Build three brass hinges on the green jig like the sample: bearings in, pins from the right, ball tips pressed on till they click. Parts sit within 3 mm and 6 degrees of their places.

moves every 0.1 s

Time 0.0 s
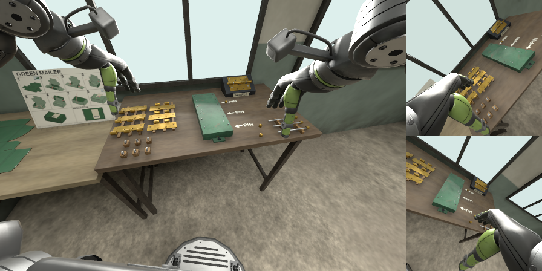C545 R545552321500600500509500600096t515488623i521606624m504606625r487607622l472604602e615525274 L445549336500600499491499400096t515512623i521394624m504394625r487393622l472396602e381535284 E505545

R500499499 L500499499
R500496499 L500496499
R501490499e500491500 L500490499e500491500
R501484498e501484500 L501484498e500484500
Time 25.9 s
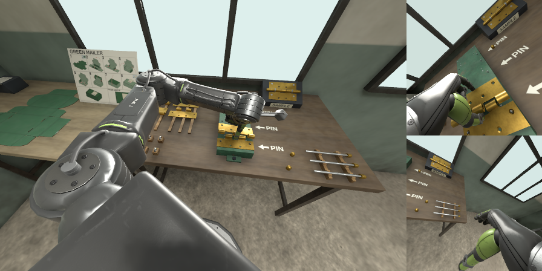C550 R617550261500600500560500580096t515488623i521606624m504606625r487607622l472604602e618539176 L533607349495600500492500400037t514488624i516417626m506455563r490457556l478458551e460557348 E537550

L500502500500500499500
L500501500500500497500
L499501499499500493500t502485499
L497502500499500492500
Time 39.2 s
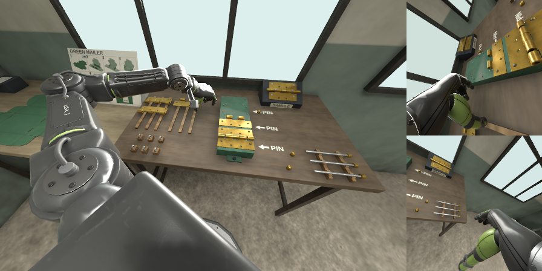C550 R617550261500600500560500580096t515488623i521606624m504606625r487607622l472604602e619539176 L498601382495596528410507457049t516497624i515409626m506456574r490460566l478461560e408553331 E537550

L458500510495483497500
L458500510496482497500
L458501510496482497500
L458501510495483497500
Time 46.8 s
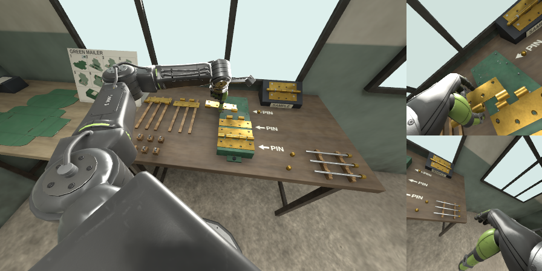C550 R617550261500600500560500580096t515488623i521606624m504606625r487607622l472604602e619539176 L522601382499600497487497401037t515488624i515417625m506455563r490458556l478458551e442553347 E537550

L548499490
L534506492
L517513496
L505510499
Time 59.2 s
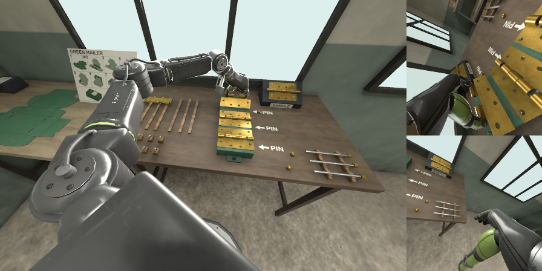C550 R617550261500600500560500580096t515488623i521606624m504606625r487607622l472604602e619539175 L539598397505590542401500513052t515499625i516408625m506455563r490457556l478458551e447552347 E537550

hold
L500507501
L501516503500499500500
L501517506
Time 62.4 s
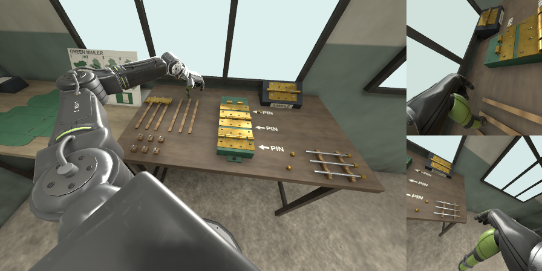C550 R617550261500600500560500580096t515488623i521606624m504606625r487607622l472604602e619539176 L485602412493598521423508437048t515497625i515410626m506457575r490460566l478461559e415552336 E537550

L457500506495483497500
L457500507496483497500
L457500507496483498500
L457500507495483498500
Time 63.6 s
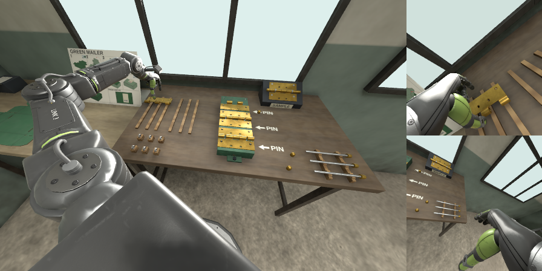C550 R617550261500600500560500580096t515488623i521606624m504606625r487607622l472604602e619539176 L432609420500600497487497401048t515496625i515410626m506457575r490460566l478461559e403553326 E537550

L493519501
L500511500
hold
hold
hold
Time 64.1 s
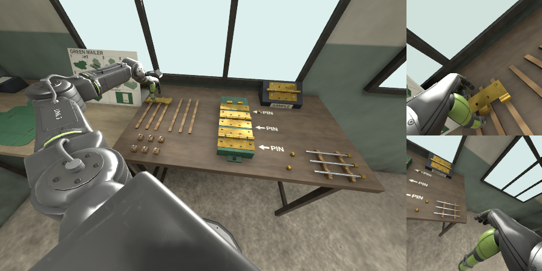C550 R617550261500600500560500580096t515488623i521606624m504606625r487607622l472604602e619539176 L431613420500600497487497401048t515496625i515410626m506457575r490460566l478461559e403554326 E537550

hold
hold
L501498499
hold
L501498499
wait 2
L501508499
L501517499
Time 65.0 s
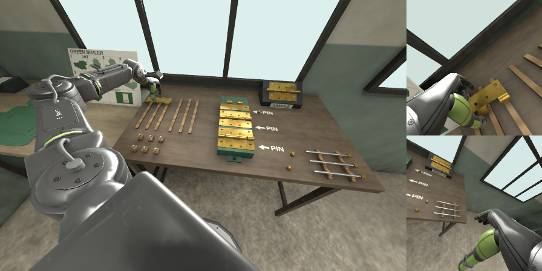C550 R617550261500600500560500580096t515488623i521606624m504606625r487607622l472604602e619539176 L432616420500600497487497401048t515496625i515410626m506457575r490460566l478461559e404554327 E537550

L500520499
L500516500
L500509500
hold
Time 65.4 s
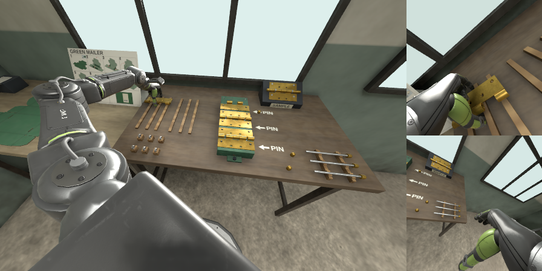C550 R617550261500600500560500580096t515488623i521606624m504606625r487607622l472604602e619539176 L432622420500600497487497401048t515496625i515410626m506457575r490460566l478461559e405555328 E537550

Li500499500
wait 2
L501497499
L501495499t501497500i500502500
Lt501495500i501505500m500500499
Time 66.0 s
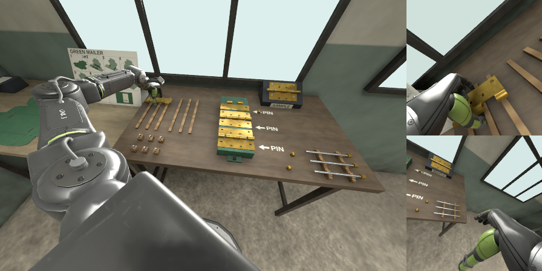C550 R617550261500600500560500580096t515488623i521606624m504606625r487607622l472604602e619539176 L432621420500600497487497401046t515495625i515411626m506457575r490460566l478461559e405555327 E537550

Lt501489500i501511500m500500497r500500497l501499498
Lt501484499i501516499l501499497
Lt501485499i501515499m500500497r500500497
Lt501485498i501516498m500500497r500500497l501499498
Lm500500497r500500497l501499498
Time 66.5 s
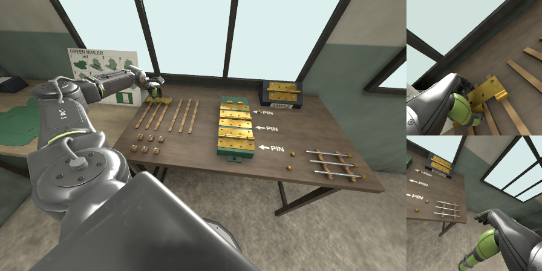C550 R617550261500600500560500580096t515488623i521606624m504606625r487607622l472604602e620539176 L432621420500600497487497401036t515488624i515417625m506456570r490460562l479460556e405555327 E537550

Li501516498m500500497l500500498
Lm500500497r500500497l500500498
hold
Lt501485499m500500497r500499497l500499498
L500496499
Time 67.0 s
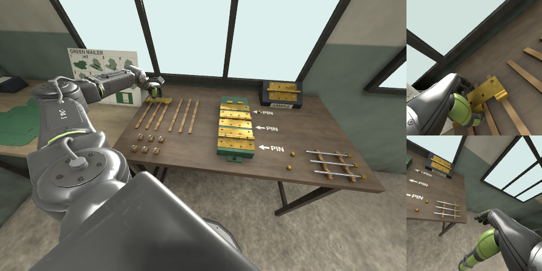C550 R617550261500600500560500580096t515488623i521606624m504606625r487607622l472604602e619539176 L432621420500600497487497401037t515489624i515417625m506456566r490460558l479460553e405555327 E537550

L500485499
L501471499i501515499m500499498r499499499l500499498
L507457498
L514452496
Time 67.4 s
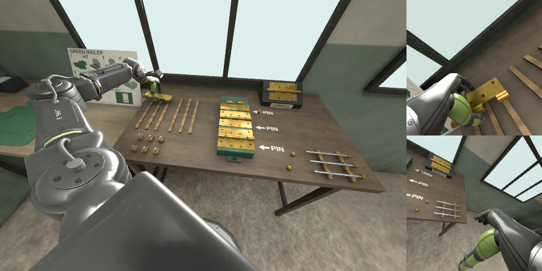C550 R618550261500600500560500580096t515488623i521606624m504606625r487607622l472604602e620539175 L433611420500600497487497401037t515488624i515417625m506456563r490458557l478458551e404553326 E537550

L530463495r500498499
L545479494
L553491494
L554496494
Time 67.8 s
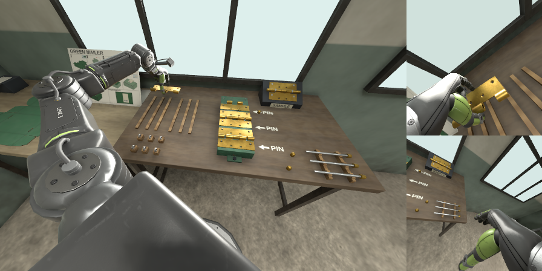C550 R617550261500600500560500580096t515488623i521606624m504606625r487607622l472604602e619539176 L449601418499600497488497401037t515488624i515417625m506455563r490457556l478458551e407553330 E537550

L555498494e521499517
L554498494e524498517
L554497493e526499517
L554498493e530502517
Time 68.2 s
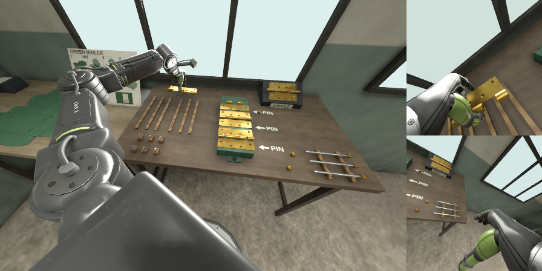C550 R617550261500600500560500580096t515488623i521606624m504606625r487607622l472604602e619539176 L473601416499600497487497401037t515488624i515417625m506455563r490457556l478458551e417553337 E537550

L554498493e532500517
L553498493
L553498493
L553497493
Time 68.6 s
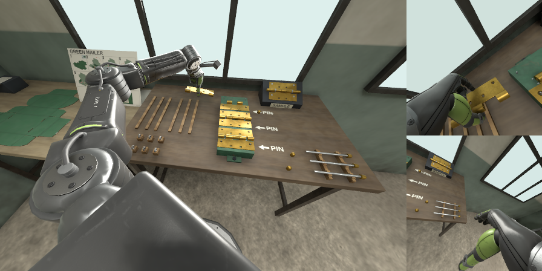C550 R617550261500600500560500580096t515488623i521606624m504606625r487607622l472604602e619539175 L496601414499600497487497401037t515488624i515417625m506455563r490457556l478458551e432553344 E537550

L554497493500500500500
L553497494
L553498494e547498507
L553498493e548496504
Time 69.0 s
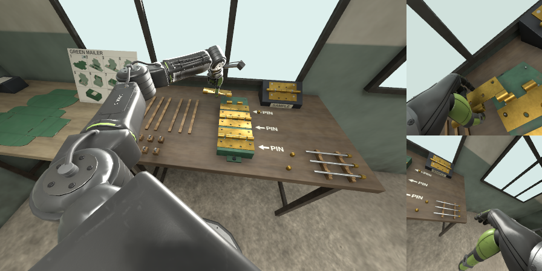C550 R617550261500600500560500580096t515488623i521606624m504606625r487607622l472604602e619539175 L519601412499600497488497401037t515488624i515417625m506455563r490457556l478458551e451553348 E537550

L553498493
L548500494500500500500
L534506495
L517513497
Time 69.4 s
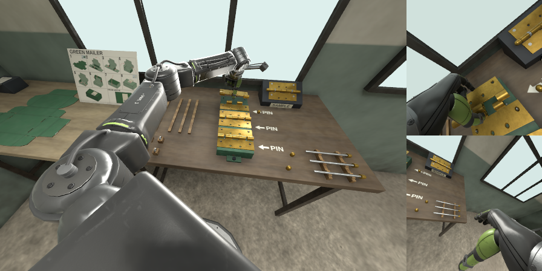C550 R617550261500600500560500580096t515488623i521606624m504606625r487607622l472604602e618539175 L539602410499600497488497401037t515488624i515417625m506455563r490457556l478458551e469553347 E537550

L505510499
Lt500485498i502516498
hold
hold
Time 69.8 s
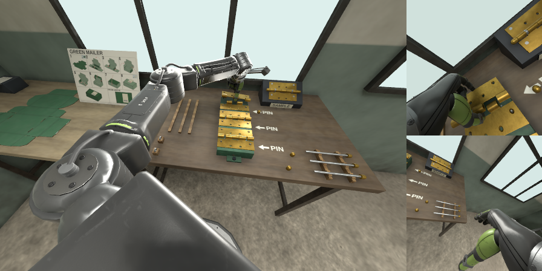C550 R617550261500600500560500580096t515488623i521606624m504606625r487607622l472604602e619539175 L541605409499600497488497401037t515488624i516417625m506455563r490457556l478458551e471555347 E537550

hold
hold
L498498499
L497499500
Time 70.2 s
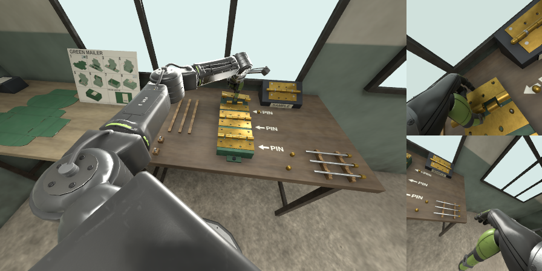C550 R617550261500600500560500580096t515488623i521606624m504606625r487607622l472604602e619539175 L541605409499600497487497401037t515489624i516417625m506455563r490457556l478458551e471555347 E537550

hold
L499498499
hold
hold
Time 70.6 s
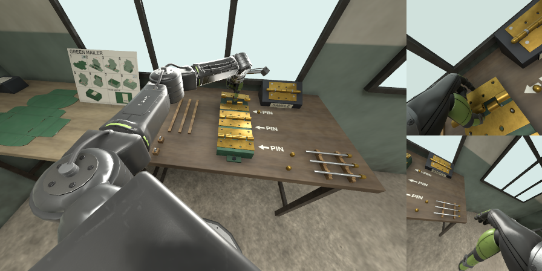C550 R617550261500600500560500580096t515488623i521606624m504606625r487607622l472604602e619539175 L541606409499600497488497401037t515489624i516417625m506455563r490457556l478458551e471555347 E537550

L499499499501500501500
L498501499502499503500
L498503499503498504500
L499504499503498503500
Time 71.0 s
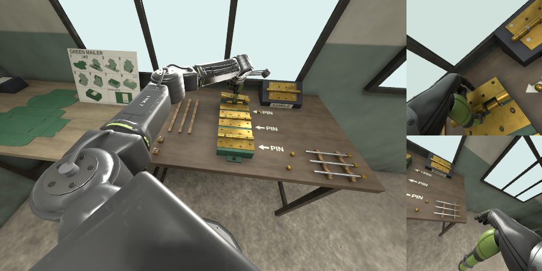C550 R617550261500600500560500580096t515488623i521606624m504606625r487607622l472604602e619539175 L540607410495600500489499401037t515489624i516417625m506455563r490457556l478458551e472555347 E537550

L499504499
L500502499500500499500
L500501499500500497500
L499501499499500494500
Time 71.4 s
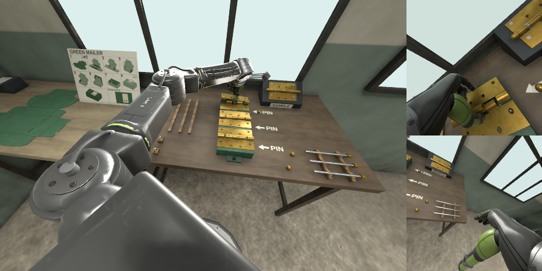C550 R617550261500600500560500580096t515488623i521606624m504606625r487607622l472604602e619539175 L541609409496600501490501401037t514488624i516417625m506455563r490457556l478458551e472556347 E537550

L497501500499500492500t502485499i500515499
L497501500498500493500
L498502500t502489499i500512499
L500501499498500499500t500496500i501504500
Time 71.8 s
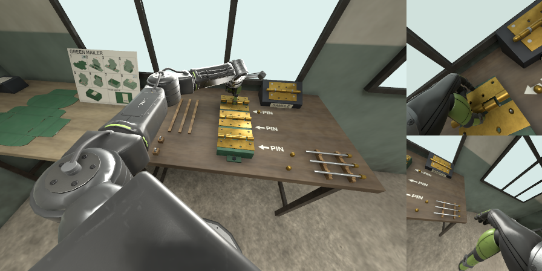C550 R617550261500600500560500580096t515488623i521606624m504606625r487607622l472604602e619539175 L540610409505600499490499401037t515488624i515417626m506455563r490457556l478458551e468558347 E537550

L500500499t499501500i501499500
L499500499499500500500t499503500i501497500
Lt499505500i500496500
Lt501508500i500494500m500501505r500502504l500502504
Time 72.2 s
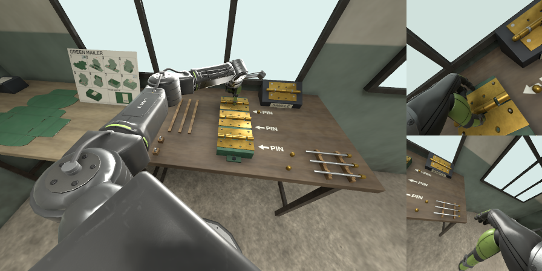C550 R617550261500600500560500580096t515488623i521606624m504606625r487607622l472604602e619539176 L540611409505600497490497401042t514491624i516414626m506455563r490457556l478458551e469558347 E537550

L499499500t501506500m500500506r500501503l500501503
Lt501503500m500500506r500502507l501502506
L499493499i499499500m500500506r500501504l501501502
L499485499i499500500m500501505r500500504l500500502
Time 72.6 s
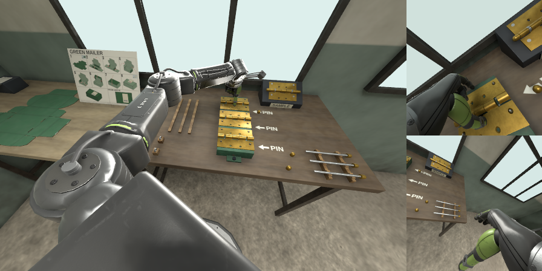C550 R617550261500600500560500580096t515488623i521606624m504606625r487607622l472604602e619539175 L540610409505600497490497401049t515497624i516410626m506456570r490459562l479461556e469558347 E537550

L499475500r500500502l500500502e499486500
L499469500r500500502
L499470499m500500501r500500502
L499477499r500500502l500500502
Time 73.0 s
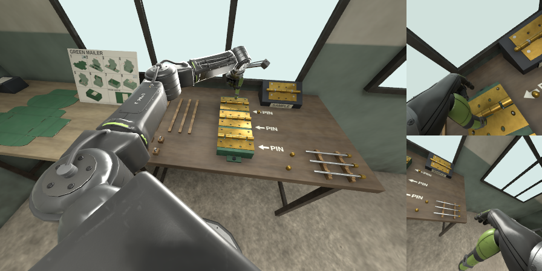C550 R617550261500600500560500580096t515488623i521606624m504606625r487607622l472604602e619539176 L540599410505600497490498401049t515497624i515410626m506457574r490459565l478461558e468552348 E537550

L499486499r500501501
L499493500r500501501l501500501
hold
hold
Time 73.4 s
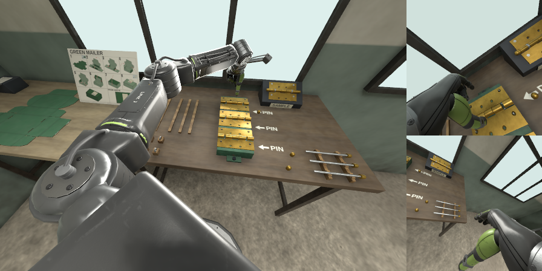C550 R617550261500600500560500580096t515488623i521606624m504606625r487607622l472604602e619539176 L541595410505600497490497401049t515497624i515410626m506457574r490460566l479461559e469551348 E537550

hold
B501497503
B504490509
B508480519
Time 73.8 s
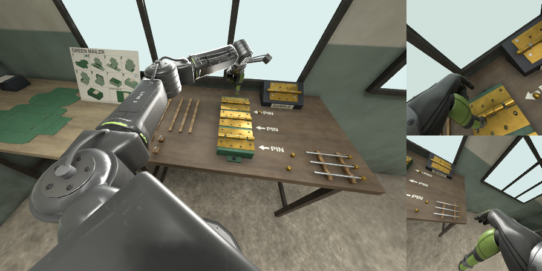C550 R617550261501600500560500580096t515488623i521606624m504606625r487607622l472604602e619539175 L541595410505600497490497401049t515497624i515410626m506457574r490460566l479461559e470551348 E537550

B512470528
B516461537
B519454544
B521449550
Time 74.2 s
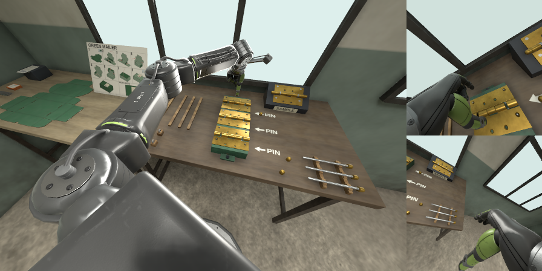C550 R618550261500600500560500580096t515488623i521606624m504606625r487607622l472604602e615540174 L541595410505600497490497401049t515497624i515410626m506457574r490460566l479461559e469551349 E537550

B524444554
B525442557
B526441558
B526441557
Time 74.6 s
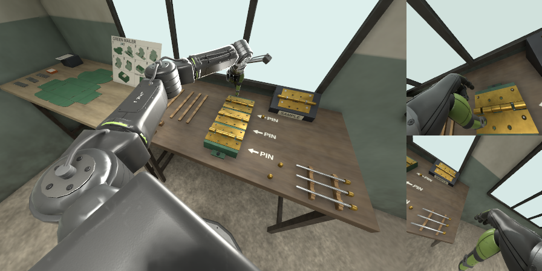C550 R617550261500600500560500580096t515488623i521606624m504606625r487607622l472604602e614539174 L541595410505600497490497401049t515497624i515410626m506457574r490460566l479461559e468551349 E537550

B525443555
B522447552
B520452546
L496499500 B517459539
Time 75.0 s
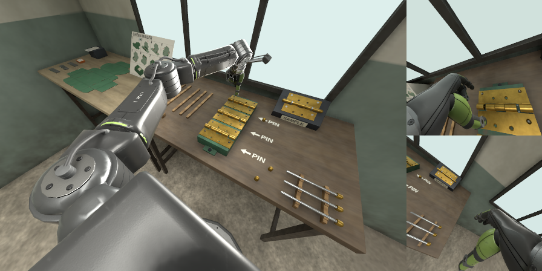C550 R617550261500600500560500580096t515488623i521606624m504606625r487607622l472604602e615539175 L540595410505600497490498401049t515497624i515410626m506457574r490460566l479461559e467551349 E537550

B513467532
B509476523
B506486514
hold
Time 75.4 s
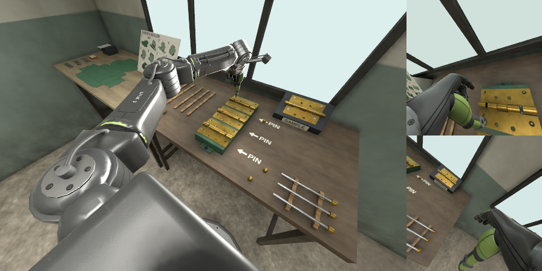C550 R616550261500600500560500580096t515488623i521606624m504606625r487607622l472604602e617539176 L540595410505600497490498401049t515497624i515410626m506457574r490460566l479461559e467551348 E537550

hold
hold
hold
hold
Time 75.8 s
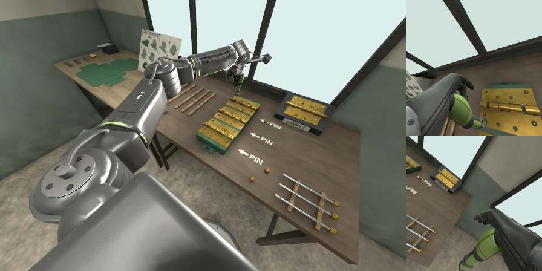C550 R617550261500600500560500580096t515488623i521606624m504606625r487607622l472604602e619539175 L541595409505600497490497401049t515497624i515410626m506457574r490460566l479461559e469551347 E537550

hold
hold
hold
hold
